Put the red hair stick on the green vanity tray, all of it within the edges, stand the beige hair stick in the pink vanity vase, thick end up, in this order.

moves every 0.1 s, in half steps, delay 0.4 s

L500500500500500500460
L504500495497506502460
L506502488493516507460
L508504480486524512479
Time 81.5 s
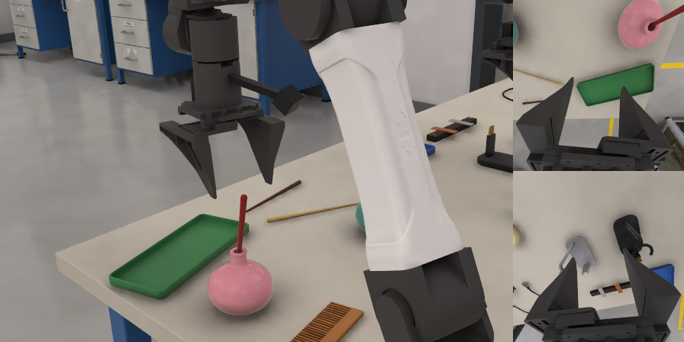C520 R618574512501600497414499448075 L491575435501600499415501448075

L512502475484532516500
L510498476483534517500
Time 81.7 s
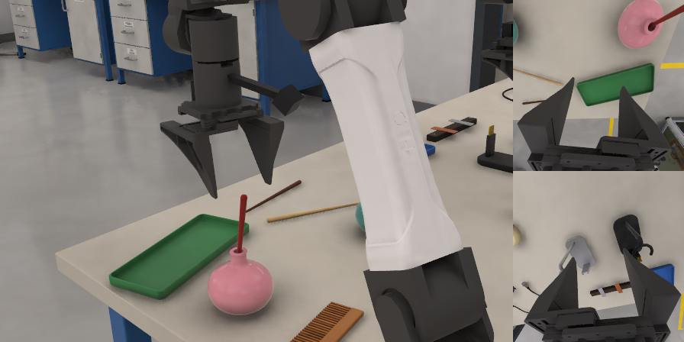C520 R618574512501600497414499448075 L491575435501600499414501448062

L506496474484534519500
L503496473484534519500
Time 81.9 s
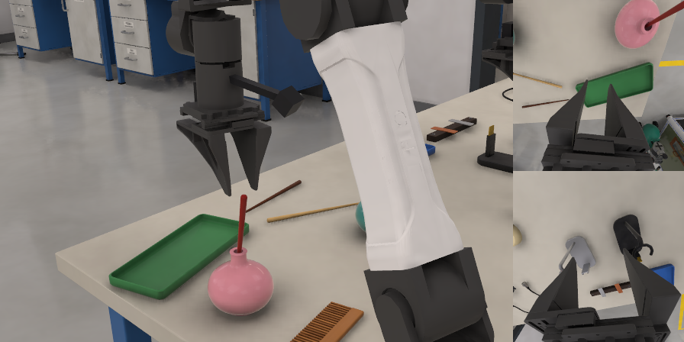C520 R618574512501600497414499448075 L492576434498600494411496455030

L505496472483534517500
L506496474483534517500
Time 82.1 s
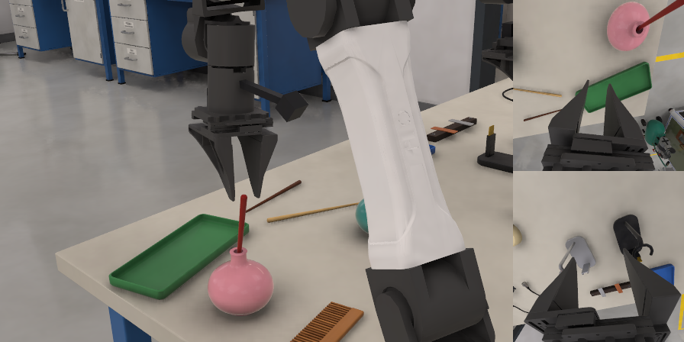C520 R618574512501600497414499448075 L493577432494599490408490462030

L505496475483534517500
L505496475483536517500
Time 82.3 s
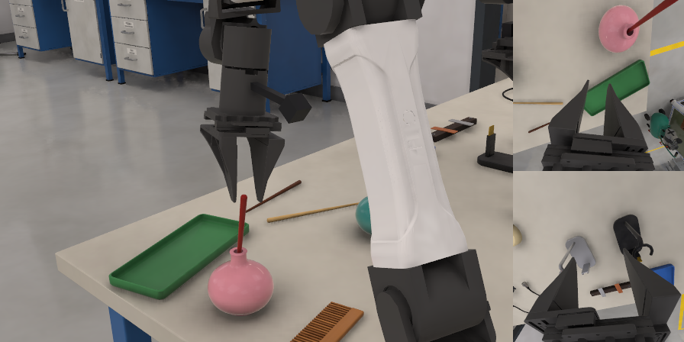C520 R618574512501600497414499448075 L493577430487598486405483473030

L503496476483534517500
L504498478484534519500
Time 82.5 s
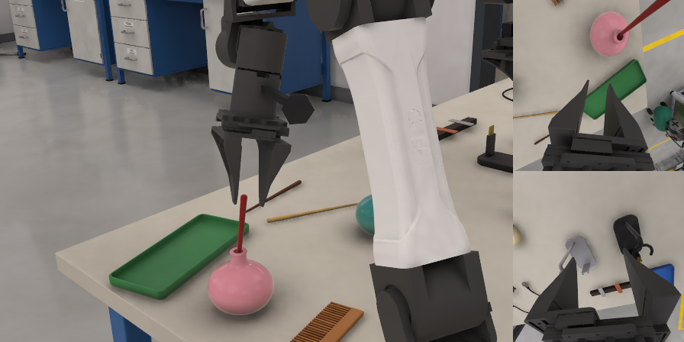C520 R618574512501600497414499448075 L494577428481596481404477484030

L502496479482534520500
L502496479481536518500
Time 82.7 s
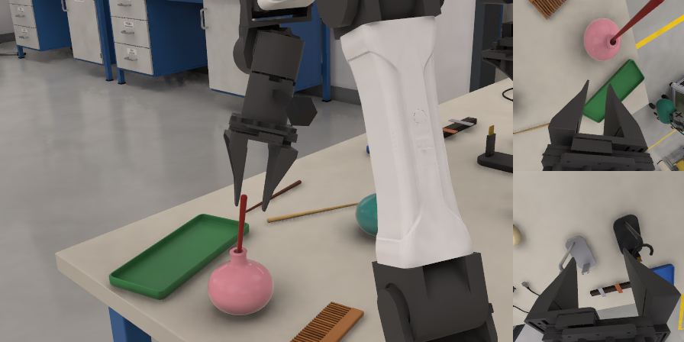C520 R618574512501600497414499448075 L494577425474594478404472496030

L502496479483534517500
L502496479483534517500
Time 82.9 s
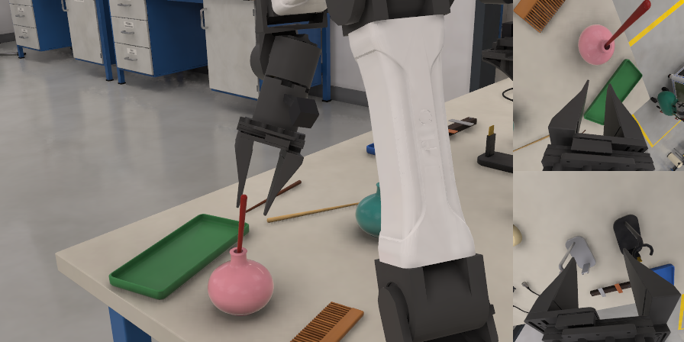C520 R618574512501600497414499448075 L495577423467591475406468507030

L502494479483534517500
L502494479481534518500
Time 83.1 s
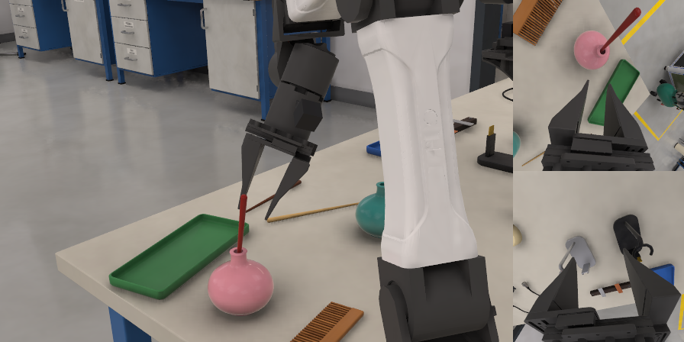C520 R618574512501600497414499448075 L495577421459587474409463520030

L502494479481534518500
L502494482481536518500
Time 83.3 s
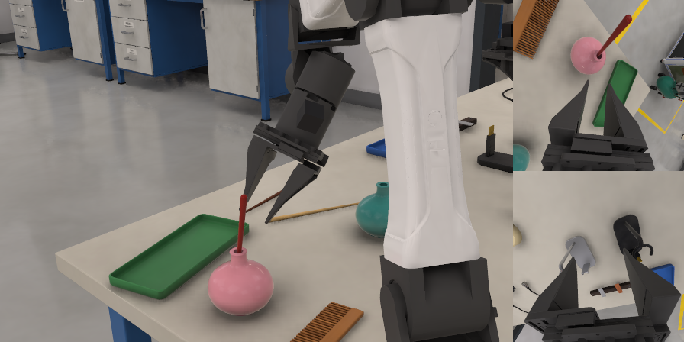C520 R618574512501600497414499448075 L495577418450582473415460534030

L502494482483534517500
L503494483483534517500
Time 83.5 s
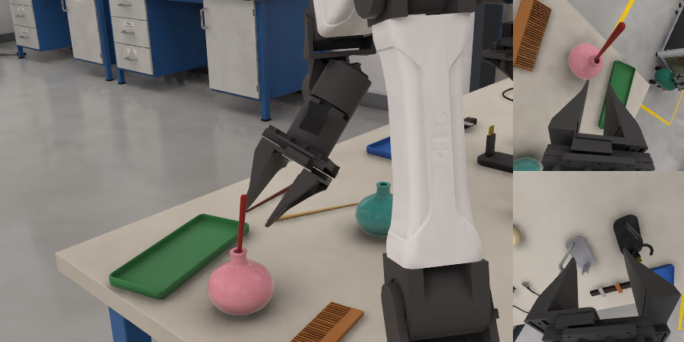C520 R618574512501600497414499448075 L496577417445579473420459543030

L503494483483534517500
L503496483481536518500
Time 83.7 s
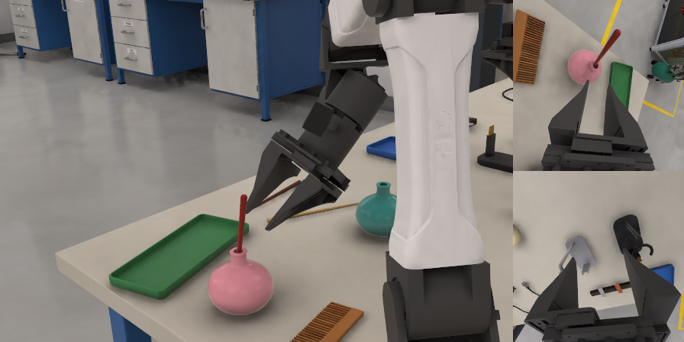C520 R618574512501600497414499448075 L496577414436573475429458556030

L503496483481534518500
L504496485481534518500
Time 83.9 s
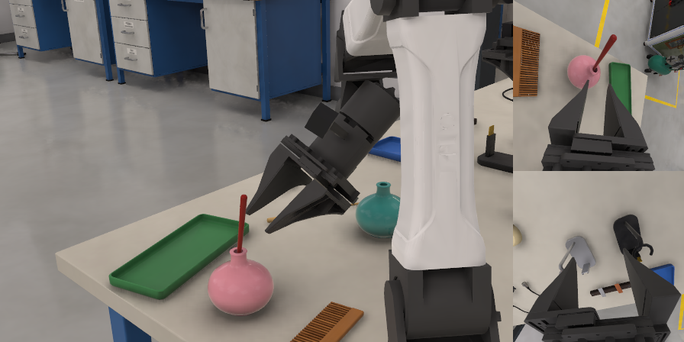C520 R618574512501600497414499448075 L496577413432570477435458563030

L504494485483532517500
L504494488485528513500
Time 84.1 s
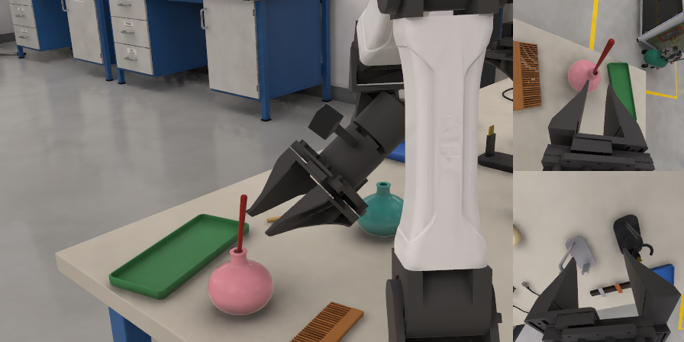C520 R618574512501600497414499448075 L497577411426565480445459572030

L502494492488522511500
L501496494494516509500
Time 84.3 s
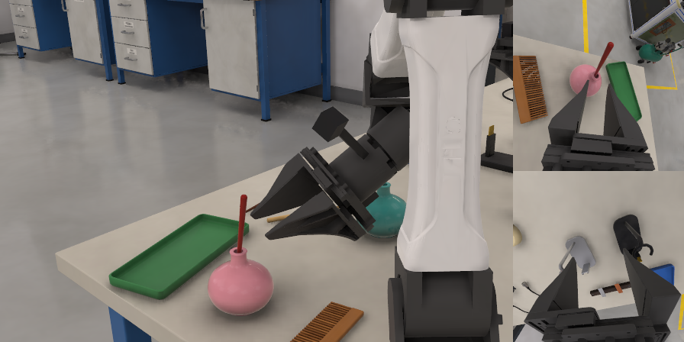C520 R618574512501600497414499448075 L497577410421559484455462580030

hold
hold
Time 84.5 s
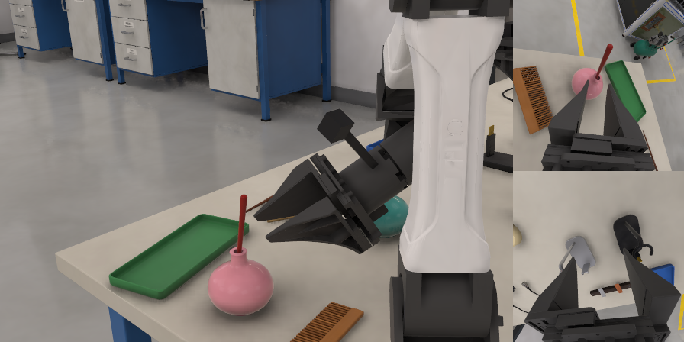C520 R618574512501600497414499448075 L498576408416554489466465588030

hold
L489494498500500500500
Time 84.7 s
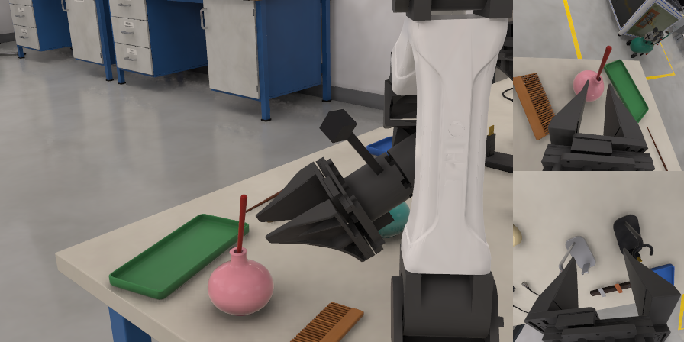C520 R618574512501600497414499448075 L498576407415552491471467590030

L480492492
L476492490
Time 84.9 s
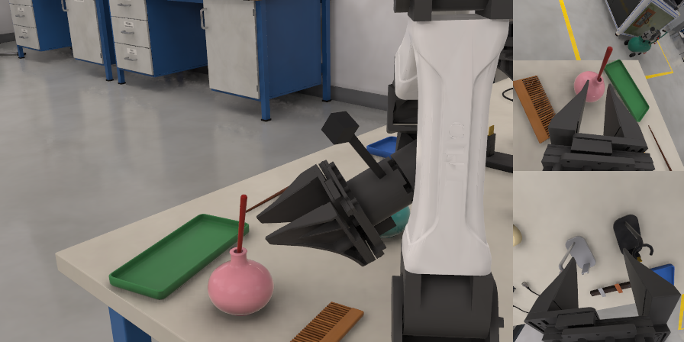C520 R618574512501600497414499448075 L498576407414551492473467590030

L476492490503500501500
L478494493
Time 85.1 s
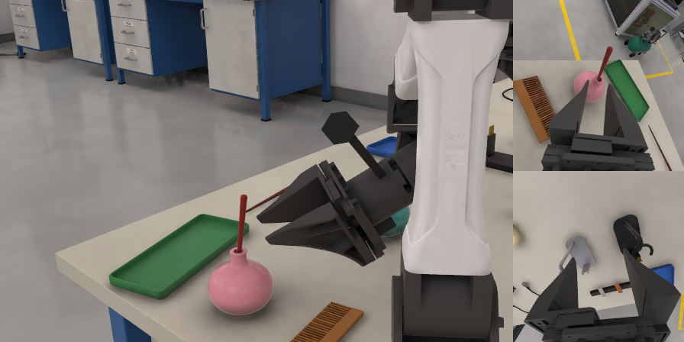C520 R618574512501600497414499448075 L498576407414551492472467590030

L481494494
L482496495
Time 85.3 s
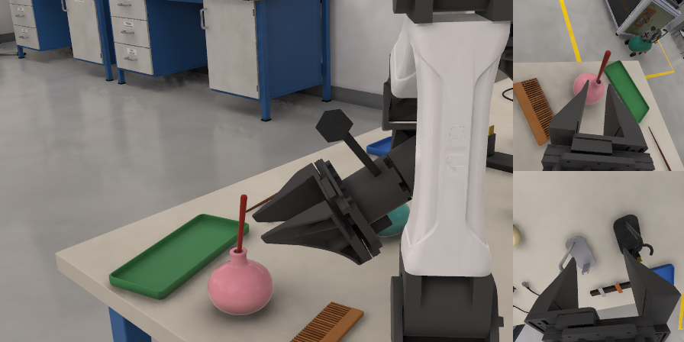C520 R618574512501600497414499448075 L495576406415552492472468590030

L484496494
hold
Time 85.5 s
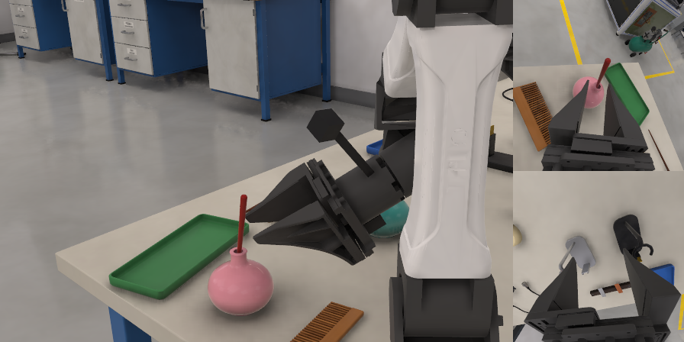C520 R618574512501600497414499448075 L494575406415552492472467590030

hold
hold
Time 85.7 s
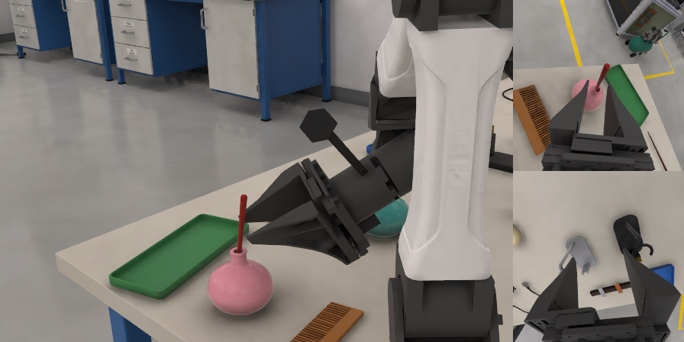C520 R618574512501600497414499448075 L492575405415552492472467590030

L496496498499500503470
hold
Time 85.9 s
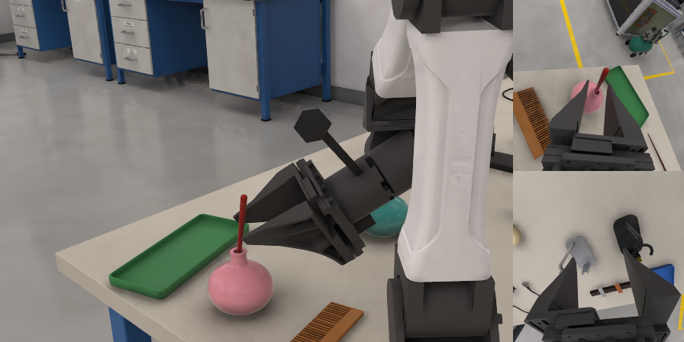C520 R618574512501600497414499448075 L491575405415552492472467590030

hold
hold
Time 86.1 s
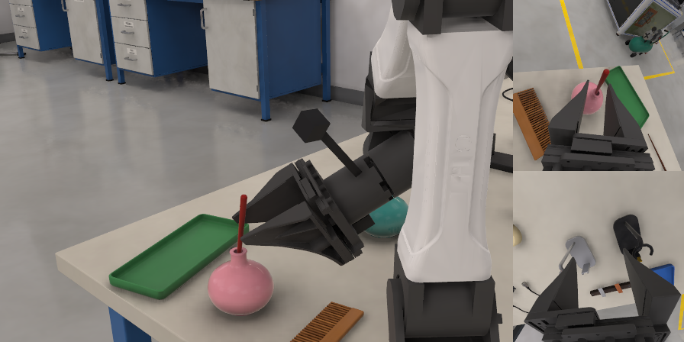C520 R618574512501600497414499448075 L491575405415552492472467590030

L497494499501502502500
L504480502502502499500
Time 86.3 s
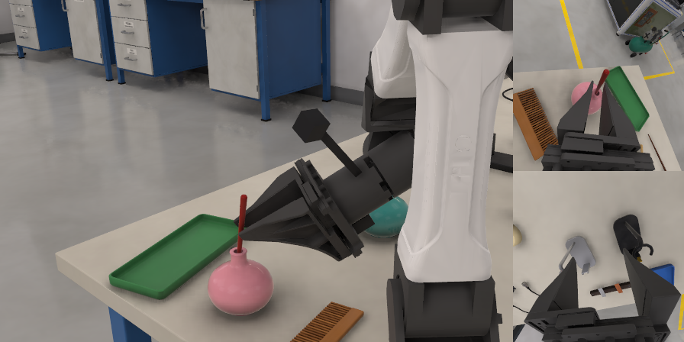C520 R618574512501600497414499448075 L491575405415552492472467590004

L508464502
L510450500501502497500
